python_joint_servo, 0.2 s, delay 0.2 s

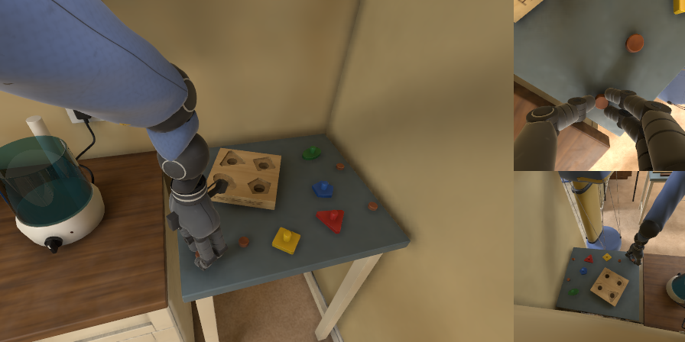R joints 94 -9 132 114 49 -12 31, 546 -494 27, 0 0 -100, -76 65 -1, 13, tips 0 -18 176, 15 17 178, -15 18 178. Torso joints 857. Base. Camera 431 -177 551, 1 -75 -67, -100 -5 5
arm.servo_j([1.639, -0.153, 2.305, 1.986, 0.864, -0.217, 0.543])
arm.gripper.move(0.013)
arm.move_thumb(0.000, -0.018, 0.176)
arm.move_index(0.015, 0.017, 0.178)
arm.move_middle(-0.015, 0.018, 0.178)
torso.move(0.857)
base.move(0.000, 0.000, 0.000)

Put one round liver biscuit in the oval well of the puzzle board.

arm.servo_j([1.670, -0.090, 2.246, 1.987, 0.909, -0.169, 0.467])
arm.gripper.move(0.000)
arm.move_thumb(0.000, -0.013, 0.175)
arm.move_index(0.015, 0.016, 0.177)
arm.move_middle(-0.015, 0.015, 0.177)
